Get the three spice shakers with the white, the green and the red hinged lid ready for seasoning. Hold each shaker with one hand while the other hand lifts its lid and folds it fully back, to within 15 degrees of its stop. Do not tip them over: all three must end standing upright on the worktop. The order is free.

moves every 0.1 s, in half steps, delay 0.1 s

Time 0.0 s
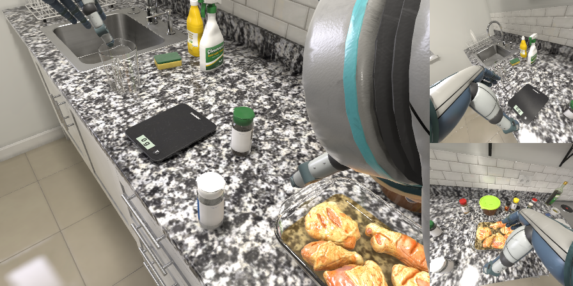C542 R529559296480589541597512521093t515490622i521603619m504605623r487605619l472601598e529561199 L445560386536593511538497408093t515510622i521397619m504395623r487394619l472398598e360555346

hold
R500506500 L500506500
R500518500e500518500 L500518500e500518500
R500536500e500536500 L500534500e500536500
R500548500e501546498 L500546500e500544500
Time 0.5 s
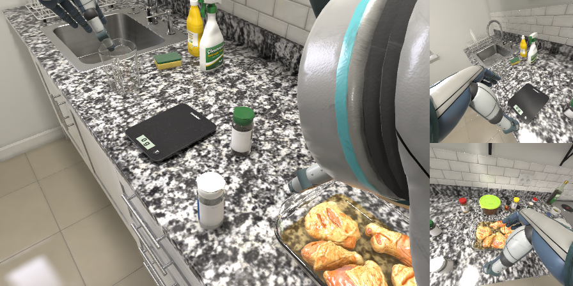C542 R529562296480589541597512521093t515490622i521603619m504605623r487605619l472601598e529562199 L445563386536593511538497408093t515510622i521397619m504395623r487394619l472398598e360556346

R502550501e501546498 L502550501e497546500
R500546500e500544500 L500548500e499544502
R500540500e500540500 L500540500e500542500
R500534500e499538502 L500534500e501538498
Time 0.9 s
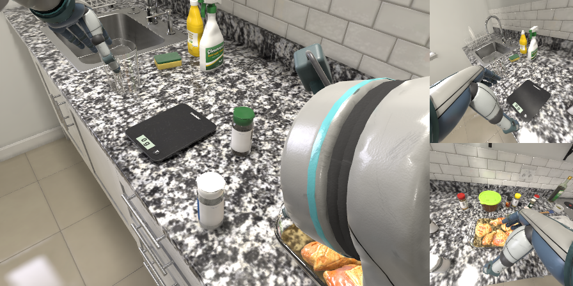C542 R529573296480589541597512521093t515490622i521603619m504605623r487605619l472601598e529573198 L445573386536593511538497408093t515510622i521397619m504395623r487394619l472398598e359566347

R500522500e498528503 L500524500e504530498
hold
hold
hold
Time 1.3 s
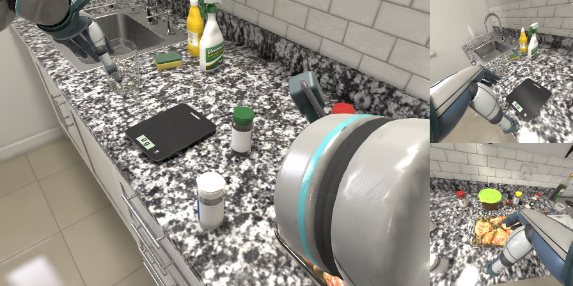C542 R529576296480589541597512521093t515490622i521603619m504605623r487605619l472601598e529578199 L445577386536593511538497408093t515510622i521397619m504395623r487394619l472398598e360572346

hold
hold
R502504511506502499500 L510500497495504497500
R504510522510504500500 L520498489490508493500
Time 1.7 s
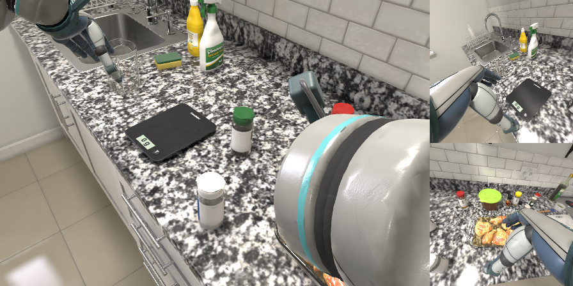C542 R529577297481589541597511521093t515490622i521603619m504605623r487605619l472601598e529578199 L445577386536593511538496407093t515510622i521397619m504395623r487394619l472398598e360572346

R512522542517508497500 L538498481481514489500
R522534562522510496500 L556496473473520483500
R529544574524510497500 L569496468466522479500
R534550580524510497500 L577496464463524476500
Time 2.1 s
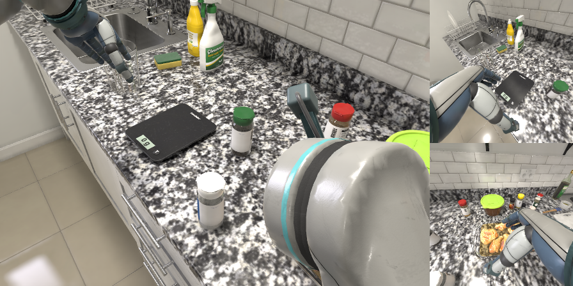C542 R532582308485583554598507516093t515490622i521603619m504605623r487605619l472602598e531580201 L455576380545589491525477406093t515510622i521397619m504395623r487394619l472398598e364572348

R534552580524508497500 L578496462463526476500
R534554580524508497500 L580496459464528475500
R537552580521506498500 L583496458462528473500
R538552578521506498500 L582498460462526473500
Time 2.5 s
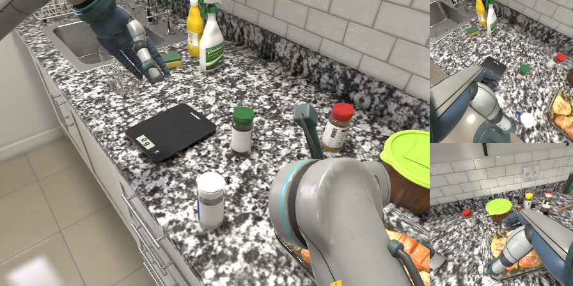C542 R540593326490573568599503511093t515490622i521603619m504605623r487605619l472602598e534583207 L473575370555573458501450414093t515510622i521397619m504395623r487394619l472398598e373575353

R539552579523506499500e516522550 L578498462464524475500
R540552582523506499500e515524555 L571498465467524477500
R543552584523506499500e512522560 L558498473472520480500
R545552586523506499500e509526563 L541500480480514483500
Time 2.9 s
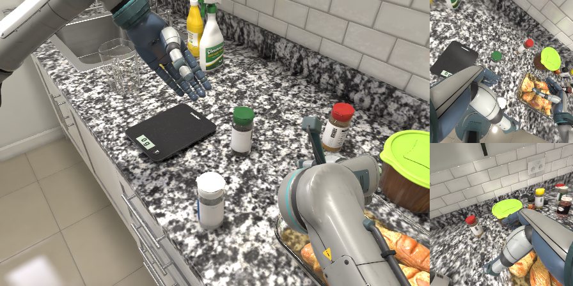C542 R549603344494562579600501507093t515490622i521603619m504605623r487605619l472602598e538587218 L490574361555549432476431431093t515510622i521397619m504395623r487394619l472398598e384580357

R545550588523506499500e508532569 L522500489488508489500
R545548588523504499500 L508500496
R548546588522504501500
R548544588522506501500
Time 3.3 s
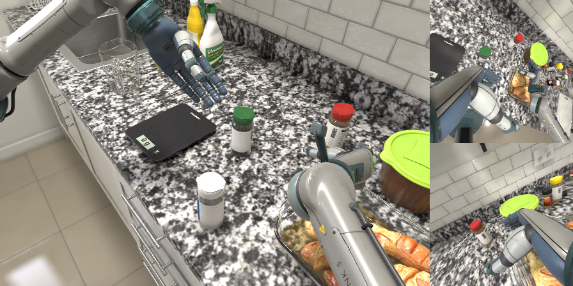C542 R560614364497548588600500504093t515490622i521603619m504605623r487605619l472602598e539594233 L494573358554540426468428438093t515510622i521397619m504395623r487394619l472398598e388583359

R548540588523504499500
R546536581520504499500
R536526560514504500500
R521514537510502500500
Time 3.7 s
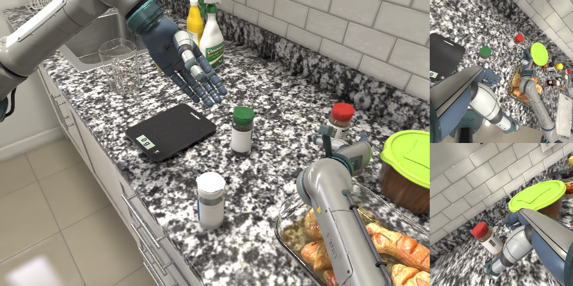C542 R570621383499535594600500501093t515490622i521603619m504605623r487605619l472602598e536602250 L494573359554540426469428438093t515510622i521397619m504395623r487394619l472398598e388583359

R511504515507502500500
R505502503
hold
hold
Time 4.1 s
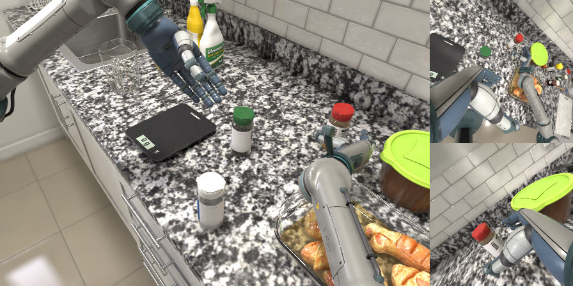C542 R572622386499531595600501501093t515490622i521603619m504605623r487605619l472602598e534606256 L494573358554540426468428438093t515510622i521397619m504395623r487394619l472398598e388583359

Li500506502m500507500r500499499l500505503
Li500511503m500518501r499503501l499510505
Lm499519501r499518504l496515507
Lm498513502r496519504l496513505
Lm500518498r497519503l497516504
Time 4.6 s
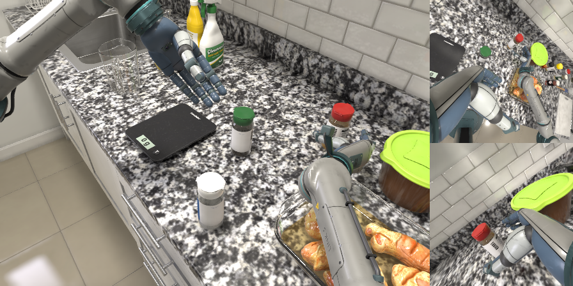C542 R572622386500531595600500500093t515490622i521603619m504605623r487605619l472602598e534606256 L494573358554540426468428438087t515510622i521406622m504410624r487399621l470407603e388583359

Lm501518497r499519501l499516503
Lm502518496r501519500l501516502
Lm501517494r502518498l504515500
Lm501516493r503518497l505514499
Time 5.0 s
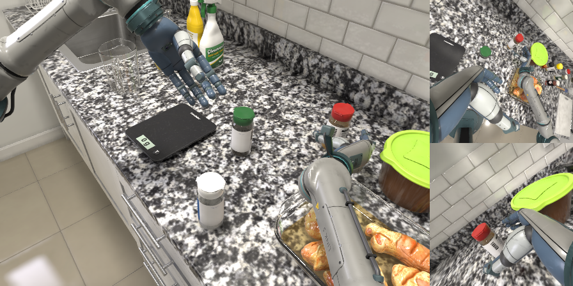C542 R572622386500531595600500500093t515490622i521603619m504605623r487605619l472602598e534606256 L494573358554540426468428438076t515510622i521407622m504430622r485424624l467427608e388583359

Lm500516492r503518495l506514498
Lm500515491r503517494l505514497
Lm500514490r502517493l505513496
R500500503 Lm501513489r502516492l505513495
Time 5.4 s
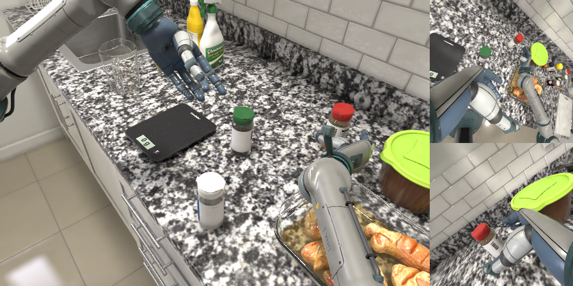C542 R572622386500531595600500500093t515490622i521603619m504605623r487605619l472602598e534606256 L494573358554540426468428438066t515510622i521407622m504449613r488446619l474444606e388583359

R503500510 Lm501512488r502515491l505512494
R508502520e489510519 Lm500511488r502514490l505511493
R513508534e480516542 Lm500510487r502510491l504508494
R515516545 Lm500508487r501507492l503505495
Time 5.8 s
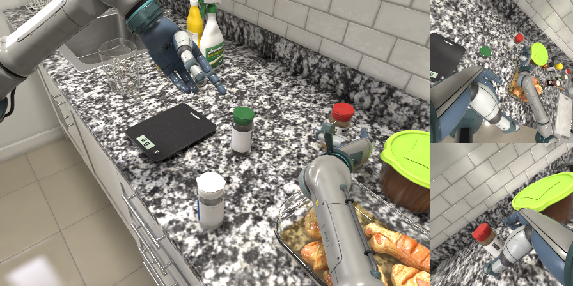C542 R573622388500531595600500500093t515490622i521603619m504605623r487605619l472602598e533606258 L494573358554540426468428438059t515510622i521407622m505465599r490465609l479460599e388583359

R514520546 Lm500505489r500504494l503504496
R513520544 Lm500502491r500503494l502503496
R510516534 Lm500500493r500503494l503503496
R507512525 Lm500500494r501503494l503502496
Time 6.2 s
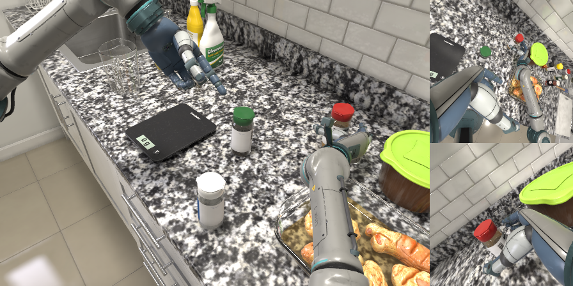C542 R576626398499531595600500501093t515490622i521603619m504605623r487605619l472602598e524610271 L494573358554540426469428438055t515510622i521407622m505473585r491472600l480466594e388583359

R506508516 Lm500499494r500502494l503502496
R503506510 Lm500499494r500502494l503501496
R501504506 Lm500499495r500501495l503501496
Lr500501494l503501496
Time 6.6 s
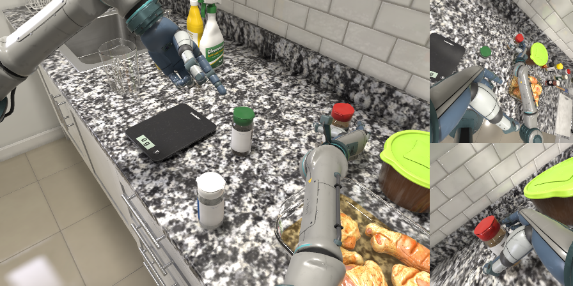C542 R577628402499531595600500501093t515490622i521603619m504605623r487605619l472602598e518612278 L494573358554540426468428438055t515510622i521407622m505472577r492475593l481469589e388583359

Lr500501494l503501496
Lr500501494l503501495
Rt501507500i500494502m500493500 Lr500501494l503501495
Rt503517501i500483504m500482502 Lr500500494l502501495
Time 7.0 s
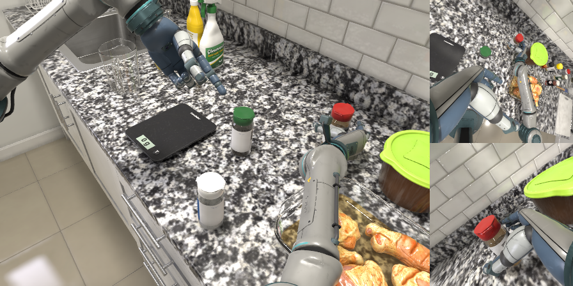C542 R577628403500531595600500500093t515490622i521603619m504605623r487605619l472602598e517612278 L494573358554540426468428438056t515510622i521407622m505471574r492476586l482471585e388583359

Rt503524503i501482504m499481501 Lr500500495l502501495
Rt504538502i502486503m498487502 Lr500499495l502501495
Rt504538499i501482501m499485500 Lr500499495l503500495
Rt503528498i500482500m500486500 Lr499499495l503500495
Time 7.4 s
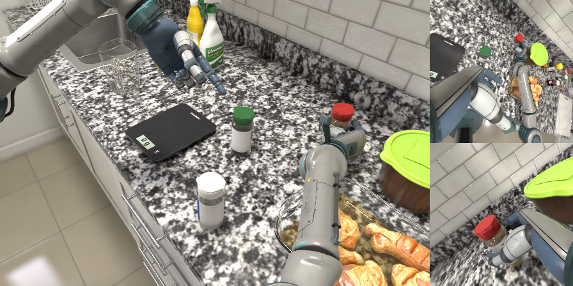C542 R577628403500531595600500500058t518514625i522586623m503587624r487605619l472602598e517612278 L494573358554540426468428438056t515510622i521407622m505471574r492477579l482472579e388583359

Rt502527495i500482500m501484498 Lr499499495l502500495
Rt501530495i500482500m501482497 Lr499499495l502500495
Rt501531494i500482499m501482496 Lr499499495l502500495
Ri500482499 Lr500499496l502499495
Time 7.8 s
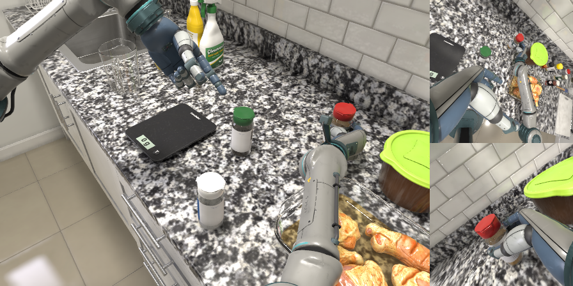C542 R577628403500531595600500500047t520520627i524582624m503582625r487605619l472602598e517612278 L494573358554540426468428438056t515510622i521407622m505471574r492475573l482472573e388583359

Ll502499495
Rt501533493i499484499m501484497 Ll502499495
Ll501499495
R500498500
R495492497500498500500
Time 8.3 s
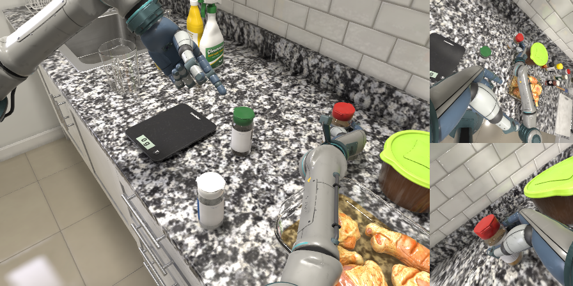C542 R577628403500531595600500500047t520519628i524581624m503580625r487605619l472602598e517612278 L494573358554540426468428438056t515510622i521407622m505471574r493474568l481472566e388583359

R489484492500494500500
R476472478500486500500
R460462467500478500500
R448460456500472500500
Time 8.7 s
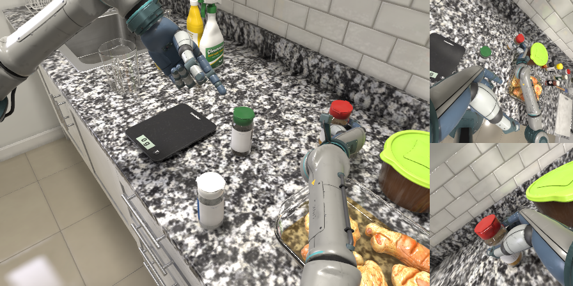C542 R573624400493531595600500508046t520518628i524580624m503580625r487605619l472602598e523610272 L494573359554540426468428438056t515510622i521407622m505471574r493474569l482471565e388583359

R439462452500466500500
R433466450500462500500e541474421
R433470450500462500500
R431474449501462498500
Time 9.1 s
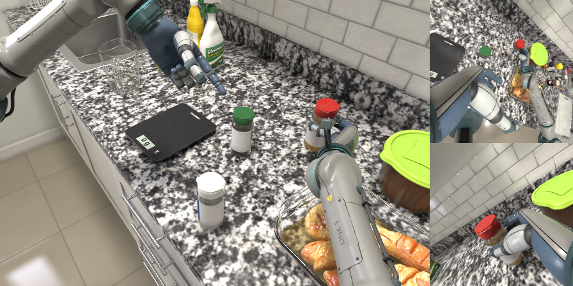C542 R558617389470531590595500532046t520518628i524580624m503579625r487605619l472602598e534604255 L494573358554540426468428438056t515510622i521407622m505471574r493474569l482471565e388583359

R431478452500462500500
R446484462500470500500
R466488471500482500500e495450477
R473494479500486500500e501484481
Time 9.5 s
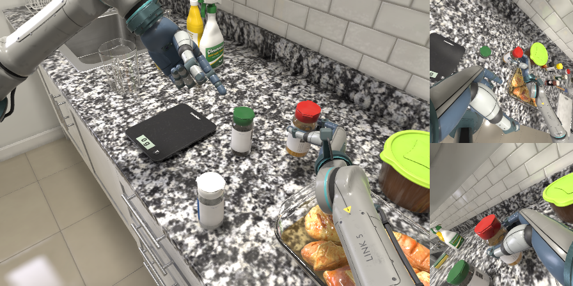C542 R545613379450531581585500553046t520518628i524580624m503579625r487605619l472602598e537592243 L494573358554540426468428438056t515510622i521407622m505471574r493474569l482471565e388583359

R474494482500486500500
R474494482500486500500
R468494475500484500500 L503504502
R452490464500474500500 L512512511
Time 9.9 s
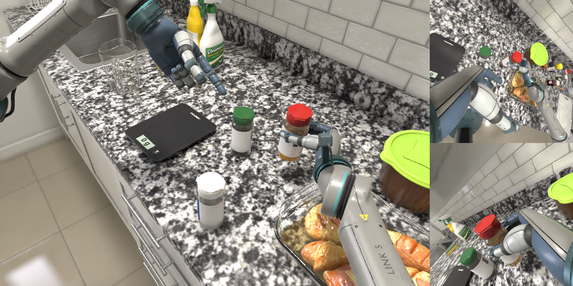C542 R539611375442531575579500561046t520518628i524580624m503579625r487605619l472602598e538595239 L494573358554540426468428438056t515510622i521407622m505471574r493474569l482471565e388583359

R437486453500466500500 L521522519
R435488449501464498500 L531532529
R435490454501466498500 L537538531
R443492462500470500500 L539544528
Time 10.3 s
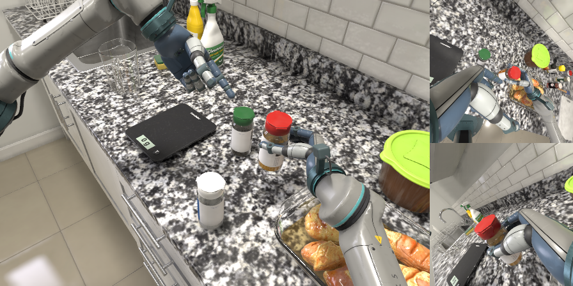C542 R525609364426531559562500578046t520518628i524580624m503579625r487605619l472602598e541605231 L499579363554540426468428438056t515510622i521407622m505471574r493474569l482471565e391584359

R459494471499476502500 L536546518
R476498483500486500500 L529540508
R490500493500494500500 L520526499
L508512499
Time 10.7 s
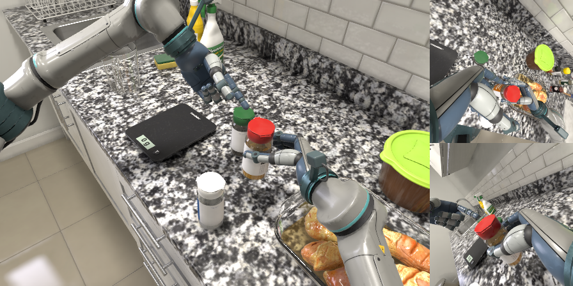C542 R517608359418531548550500586046t520518628i524580624m503579625r487605619l472602598e541609228 L507588367554540426468428438056t515510622i521407622m505471574r493474569l482471565e397587360

hold
hold
hold
L510512490
L518524478e507520505
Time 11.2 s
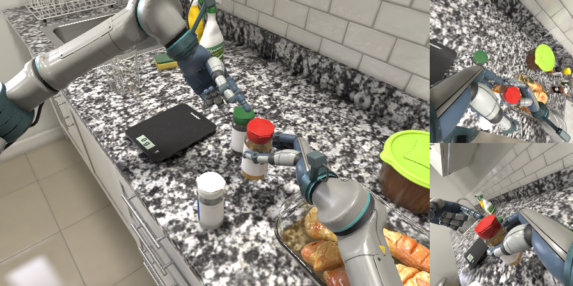C542 R517608358418531547550500587046t520518628i524580624m503579625r487605619l472602598e541610229 L507589366554540426468428438056t515510622i521407622m505471574r493474569l482471565e397588360

L516522474e507516505
L508510479
L503500482
R498498499 L502492487
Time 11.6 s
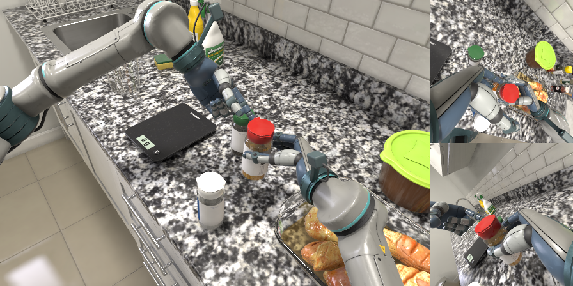C542 R517608359417531547550500587046t520518628i524580624m503579625r487605619l472602598e541609229 L510593362554540426468428438056t515510622i521407622m505471574r493474569l482471565e398591361

L501486491
L501486496
L501486496i500504501
L502484494i499508501
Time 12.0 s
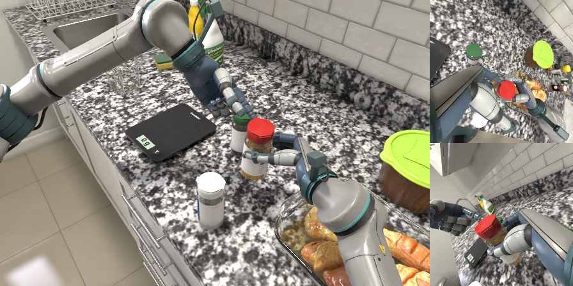C542 R517608358418531547550500587046t520518628i524580624m503579625r487605619l472602598e541609229 L510590360554540426469428438056t515510622i521407622m505471574r493474569l482471565e398590360

L503480492i499510502
L504476488i499511502
L505472479i500509501
L506470470i501498500
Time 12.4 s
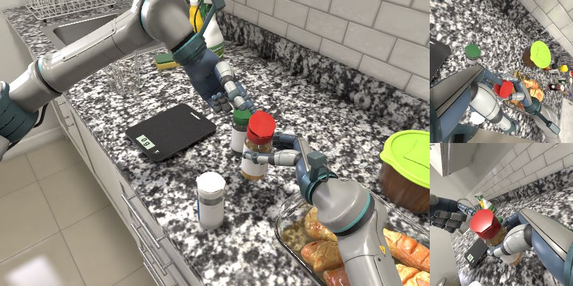C542 R517608358417531547550500587046t519518628i524580624m503579625r487605619l472602598e541610229 L511586358554540426468428438052t515510622i520415623m505471574r493474569l482471565e400587359

L509470460i501492499
L510476451i501491499
L510490448i500494499
L511504446
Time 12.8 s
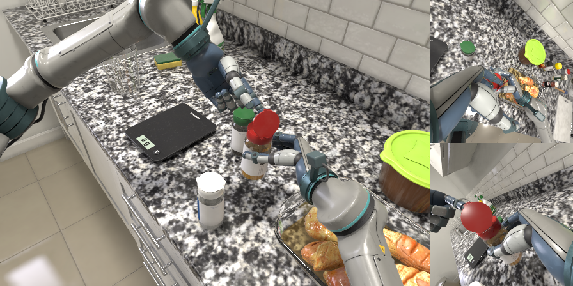C542 R517608358418531547550500587046t519518628i524580624m503579625r487605619l472602598e541609229 L513580350554540426469428438054t515510622i521410623m505471574r493474569l482471565e402584358

L508518454
L505528465
L503530478
L503526485
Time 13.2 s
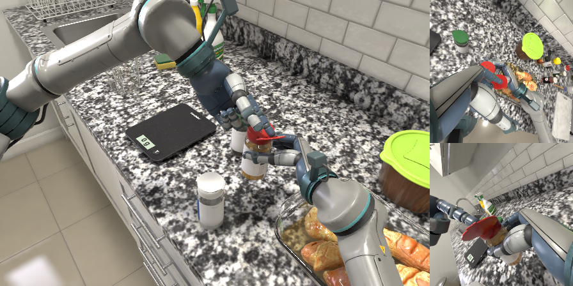C542 R517608358417531547550500587046t519518628i524580624m503579625r487605619l472602598e541609229 L515583340554540426469428438055t515510622i521408622m505471574r493474569l482471565e402585358

L501518491
L500506497
L499486504
L499464509
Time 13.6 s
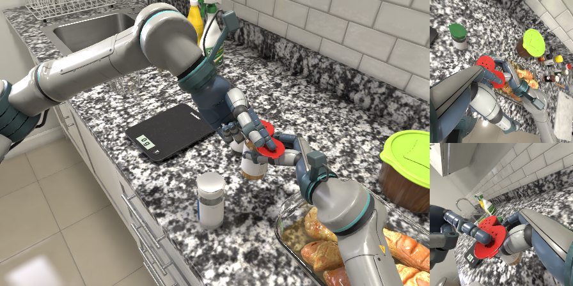C542 R517608358418531547550500587046t519518628i524580624m503579625r487605619l472602598e541609229 L515587337554540426468428438055t515510622i521408622m505471574r493474569l482471565e401587359

L498442513
L498434516
L499456512
hold
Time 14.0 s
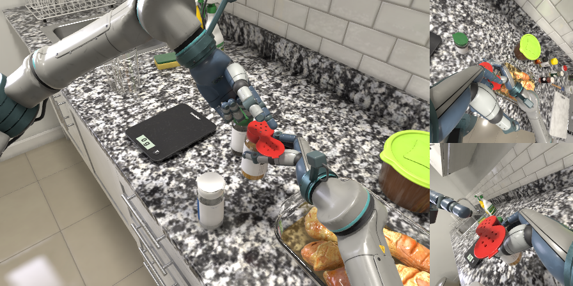C542 R517608358418531547550500587046t519518628i524580624m503579625r487605619l472602598e541609229 L515576340554540426469428438055t515510622i521408622m505471574r493474569l482471565e404581356

hold
hold
R510500507500506500500
R523502516500512500500
